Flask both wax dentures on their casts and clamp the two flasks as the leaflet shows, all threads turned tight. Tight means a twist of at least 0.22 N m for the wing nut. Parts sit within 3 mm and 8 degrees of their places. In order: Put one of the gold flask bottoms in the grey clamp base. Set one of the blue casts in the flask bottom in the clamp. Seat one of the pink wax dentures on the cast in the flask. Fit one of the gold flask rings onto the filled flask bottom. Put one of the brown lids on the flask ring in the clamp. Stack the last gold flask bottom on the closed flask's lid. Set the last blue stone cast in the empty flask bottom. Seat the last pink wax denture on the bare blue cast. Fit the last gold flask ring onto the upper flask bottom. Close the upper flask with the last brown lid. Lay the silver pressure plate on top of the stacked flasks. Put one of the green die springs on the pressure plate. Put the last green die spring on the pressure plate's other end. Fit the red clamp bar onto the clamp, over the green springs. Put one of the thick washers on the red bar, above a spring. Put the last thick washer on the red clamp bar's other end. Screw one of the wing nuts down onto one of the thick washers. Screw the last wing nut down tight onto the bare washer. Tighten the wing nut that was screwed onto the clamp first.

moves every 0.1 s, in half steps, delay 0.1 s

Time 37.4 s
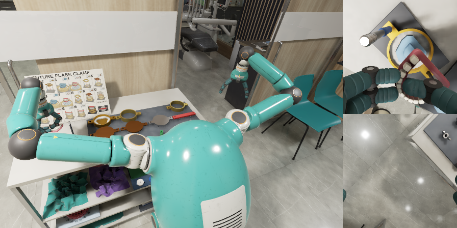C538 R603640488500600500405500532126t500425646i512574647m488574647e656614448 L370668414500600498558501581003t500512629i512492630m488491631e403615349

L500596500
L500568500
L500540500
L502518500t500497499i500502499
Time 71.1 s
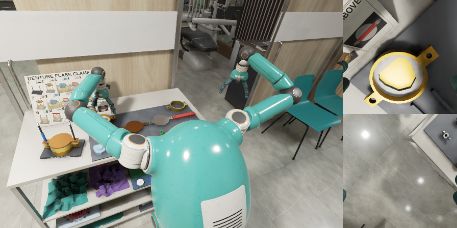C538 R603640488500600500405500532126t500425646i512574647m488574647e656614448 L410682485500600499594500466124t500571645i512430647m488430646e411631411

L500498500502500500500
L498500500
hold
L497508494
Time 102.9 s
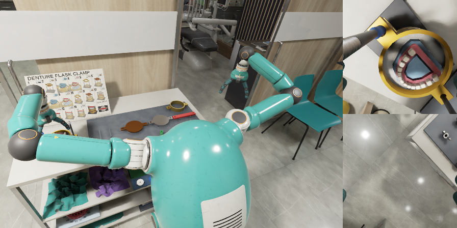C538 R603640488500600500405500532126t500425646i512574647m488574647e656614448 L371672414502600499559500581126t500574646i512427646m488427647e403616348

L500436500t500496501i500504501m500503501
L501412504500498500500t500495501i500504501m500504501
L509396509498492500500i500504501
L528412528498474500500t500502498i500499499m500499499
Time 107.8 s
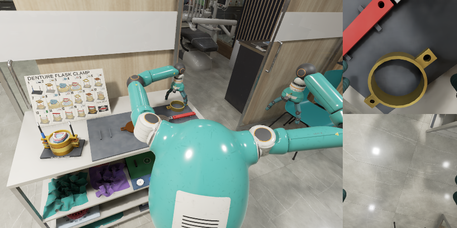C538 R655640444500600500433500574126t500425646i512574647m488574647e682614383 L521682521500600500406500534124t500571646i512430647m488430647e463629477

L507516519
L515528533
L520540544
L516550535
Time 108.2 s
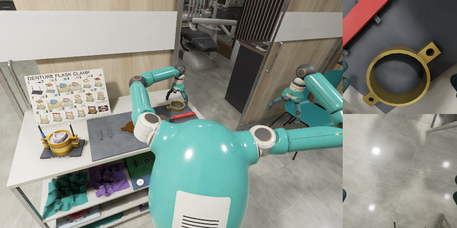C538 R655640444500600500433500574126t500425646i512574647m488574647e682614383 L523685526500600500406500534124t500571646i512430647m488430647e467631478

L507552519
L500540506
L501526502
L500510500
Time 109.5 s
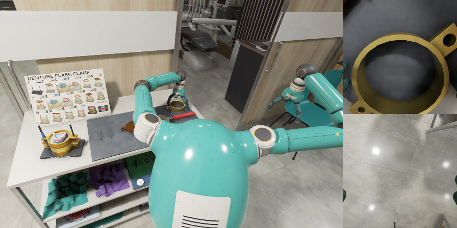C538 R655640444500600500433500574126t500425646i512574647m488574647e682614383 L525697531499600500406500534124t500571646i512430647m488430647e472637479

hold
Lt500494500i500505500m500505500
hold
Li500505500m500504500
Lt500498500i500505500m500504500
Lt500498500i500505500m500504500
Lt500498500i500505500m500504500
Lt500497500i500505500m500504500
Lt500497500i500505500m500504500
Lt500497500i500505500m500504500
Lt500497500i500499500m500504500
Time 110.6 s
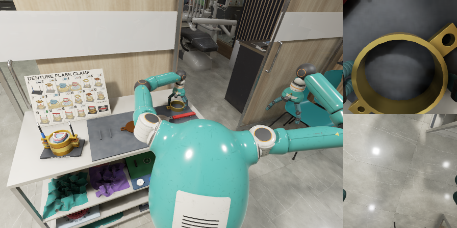C538 R655640444500600500433500574126t500425646i512574647m488574647e682614383 L525697531499600500406500534102t500561646i512443646m488442647e472637479

L500500500t500501500i500501500m500499500
Lt500488501i500511501m500509501
Lt500474501i500522501m500519501
Lt500464499i500529500m500528500
hold
Lt500464497i500529499m500528499
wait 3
L500488500
L498472501
L489448494500502500500
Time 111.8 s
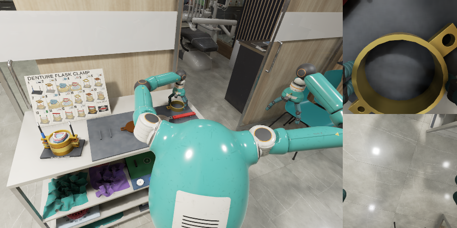C538 R655640444500600500433500574126t500425646i512574647m488574647e682614383 L525697531499600500406500534097t500559646i512444647m488444647e472637479

L471430481500506500500
L440434463500510500500
L415450450500514500500
L404460443500516500500
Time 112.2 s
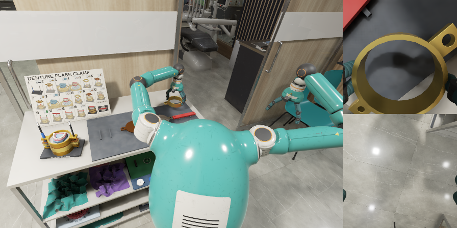C538 R655640444500600500433500574126t500425646i512574647m488574647e682614383 L518684527499600500408500538097t500559646i512444647m488444647e463631477

L401462440500516500500
L401462440498514501500
L401462440498514501500
L401462440498516501500
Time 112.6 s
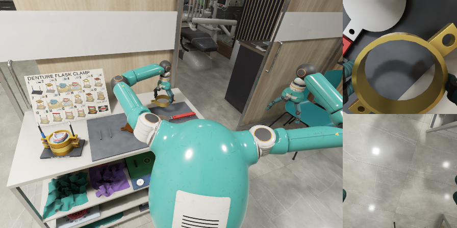C538 R655640444500600500433500574126t500425646i512574647m488574647e682614383 L497676514499600501413499548097t500559646i512444647m488444647e441626465

L401462440498516501500
L401462440498516501500
L404462441498516501500
L404462441500516500500
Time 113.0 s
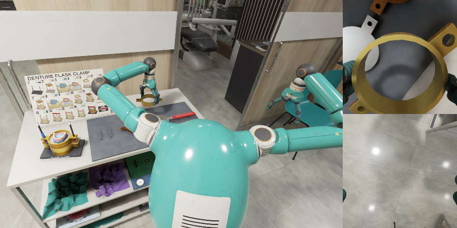C538 R655640444500600500433500574126t500425646i512574647m488574647e682614383 L475668501499600500419499559097t500559646i512444647m488444647e424621448

L402462442500514500500
L402460442498514501500
L404462441498516501500
L404462441500516500500
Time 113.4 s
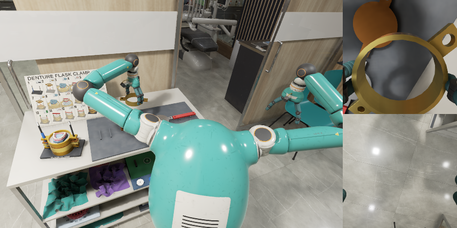C538 R655640444500600500433500574126t500425646i512574647m488574647e682614383 L453660488499600500427499568097t500559646i512444647m488444647e415615426

L402460442500514500500e489480407
L404460441498514501500e494490419
L406462443498516501500e498492425
L415468450498514501500e500498440
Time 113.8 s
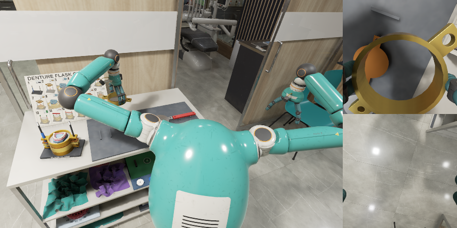C538 R655640444500600500433500574126t500425646i512574647m488574647e682614383 L432652474500600500435500576097t500559646i512444647m488444647e412611405

L430472459500510500500
L452478472501508502500
L471486481
L489494494
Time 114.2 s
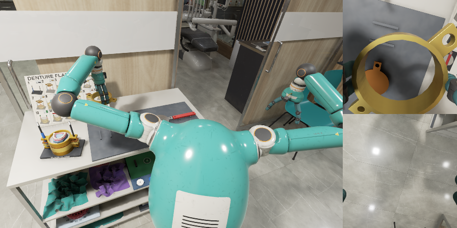C538 R655640444500600500433500574126t500425646i512574647m488574647e682614383 L416646465500600500442500582097t500559646i512444647m488444647e412610394

L497496499
hold
hold
B500500501
B499502510
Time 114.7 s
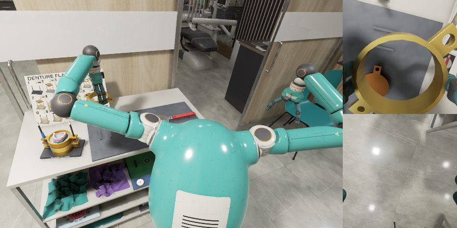C538 R655640444500600500433500574126t500425646i512574647m488574647e682614383 L415645464499600500442500582097t500559646i512444647m488444647e412610393

B497506525
B496510542
B495513555
B493514562
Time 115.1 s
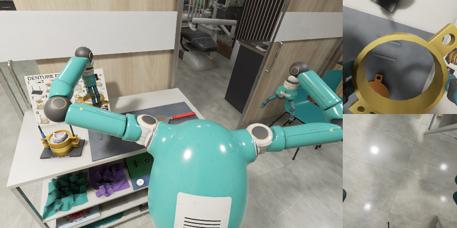C538 R648640451500600500428500569126t500425646i512574647m488574647e679614392 L406645454499600499437500577097t500559646i512444647m488444647e409610383

B493514564
B494513559
B495511550
B496508535
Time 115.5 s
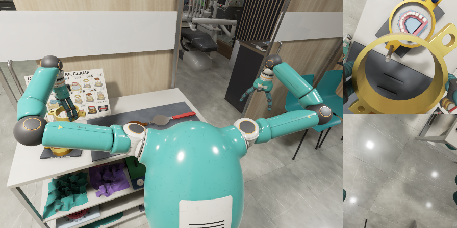C538 R624639466500600500416501554126t500425646i512574647m488574647e666614415 L387645423499600500423500564097t500559646i512444647m488444647e403610355

B498504518
hold
hold
hold
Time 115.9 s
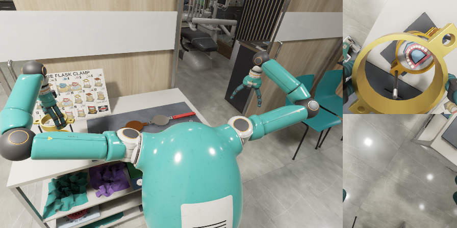C538 R615639471501600500412501548126t500425646i512574647m488574647e661614422 L382645411499600500419500558097t500559646i512444647m488444647e402610344

hold
hold
L500498500
hold
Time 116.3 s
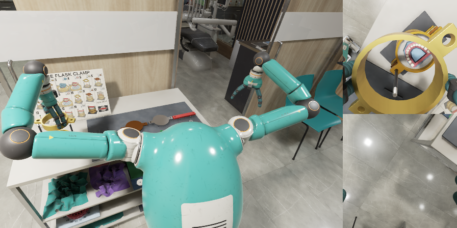C538 R616640471500600500413500548126t500425646i512574647m488574647e661614422 L382645412499600499419500559097t500559646i512444647m488444647e402610344

hold
L498498500
L490500508
L481504517
L467508528500498500500
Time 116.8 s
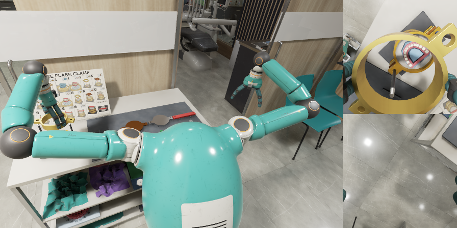C538 R616640471500600500413500548126t500425646i512574647m488574647e661614422 L380646413499600499419500559097t500559646i512444647m488444647e402610345

L460512534
L473518523502498500500
L490518508
L498508500
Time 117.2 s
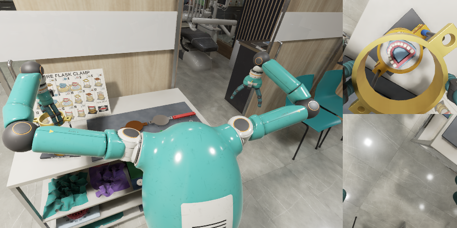C538 R616640471500600500413500548126t500425646i512574647m488574647e661614422 L373650419500600500418500557097t500559646i512444647m488444647e399611351

hold
L502498500
hold
hold
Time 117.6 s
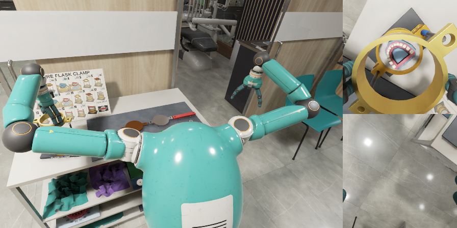C538 R616640471500600500413500548126t500425646i512574647m488574647e661614422 L374651419500600500418500557097t500559646i512444647m488444647e400610351

L500498500
L500500502500500498500
L502504502
L502506500
hold
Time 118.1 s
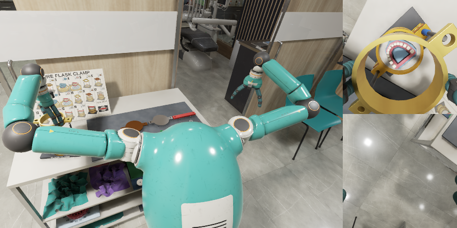C538 R616640471500600500413500548126t500425646i512574647m488574647e661614422 L374652419500600500418500557097t500559646i512444647m488444647e399610351

hold
L500498500
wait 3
L500506500
L500518500
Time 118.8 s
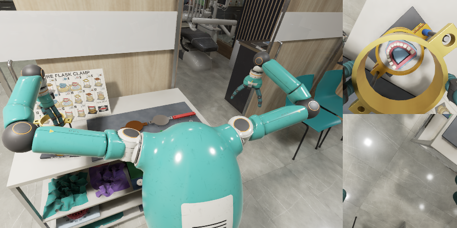C538 R616640471500600500413500548126t500425646i512574647m488574647e661614422 L374653419500600500418500557097t500559646i512444647m488444647e400610351

L500536500
L502550500
L502562500
L502564500e500506494
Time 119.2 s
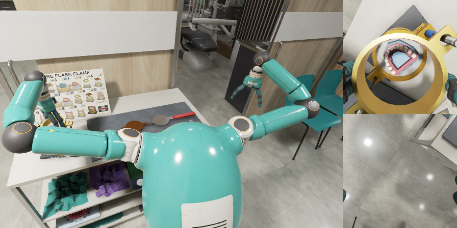C538 R616640471500600500413500548126t500425646i512574647m488574647e661614422 L374661419501600500418501557097t500558646i512444647m488444647e400610350

L500550500
L500534500
L502522500
L502512500
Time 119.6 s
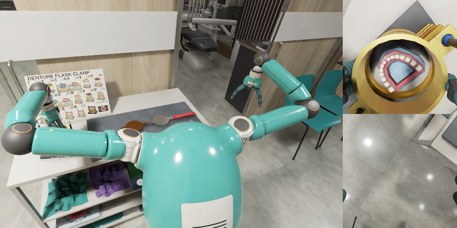C538 R616640471500600500413500548126t500425646i512574647m488574647e661614422 L373673419500600500418500557097t500558646i512444647m488444647e400611349

L500504500
L500502500
hold
hold
L500504500t500481501i500515501m500514501
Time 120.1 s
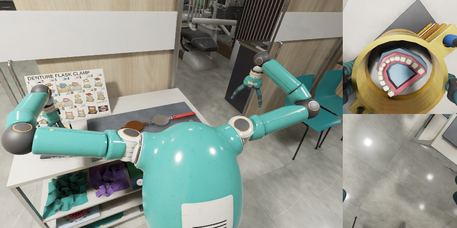C538 R616640471500600500413500548126t500425646i512574647m488574647e661614422 L374674419500600500418500557098t500559646i512444647m488444647e400611349

Lt500500501i500500501m500500501
Lt500501500i500499500m500499500
Lt500502500i500498500m500498500
Lt500503500i500497500m500497500
L500500500t500507500i500492500m500492500
Lt500509500i500491500m500490500
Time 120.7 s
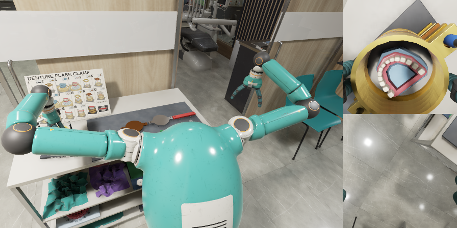C538 R616640471500600500413500548126t500425646i512574647m488574647e661614422 L374675419500600500418500557106t500563646i512440647m488440647e400611349

Lt500505500m500494500
hold
hold
hold
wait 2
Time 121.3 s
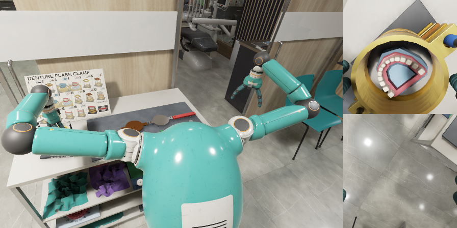C538 R616640471500600500413500548126t500425646i512574647m488574647e661614422 L374675419500600500418500557121t500570645i512432647m488432647e400611349

hold
L500488500t500499500
L500472500
L500448500
L500424500
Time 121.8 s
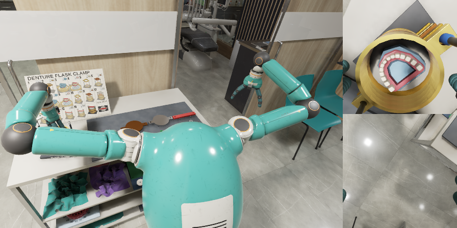C538 R616640471500600500413500548126t500425646i512574647m488574647e661614422 L374670419500600500418500557120t500569646i512432647m488432647e400611349

L502402502
L512396507e491506518
L545420524498496500500
L578452540498492500500
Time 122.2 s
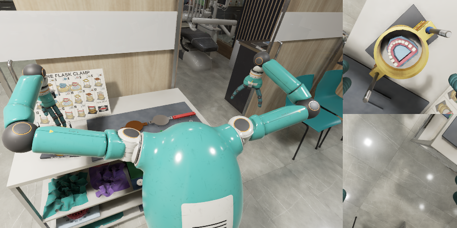C538 R616640471500600500413500548126t500425646i512574647m488574647e661614422 L376650420500600501418500557120t500569646i512432647m488432647e399611351

L599478549498492500500
L605494553500492500500
L605504555500490500500
L603510555500490500500
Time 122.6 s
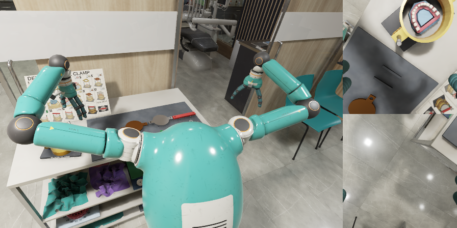C538 R616640471500600500413500548126t500425646i512574647m488574647e661614422 L397645431499600500414499551120t500569646i512432647m488432647e397611360

L603522553500490498500
L601536551500490498500
L592550548500492498500
L588564546500492498500
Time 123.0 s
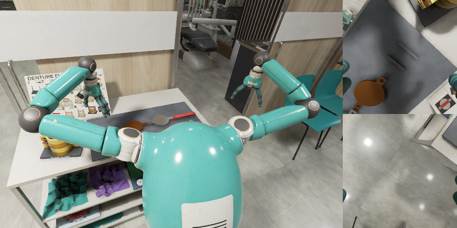C538 R616640471500600500413500548126t500425646i512574647m488574647e661614422 L420651443499600500411499545120t500569646i512432647m488432647e394614375

L584572542500492498500e504518572
L580574540500492500500
L580574540502494500500
L578576540502494498500
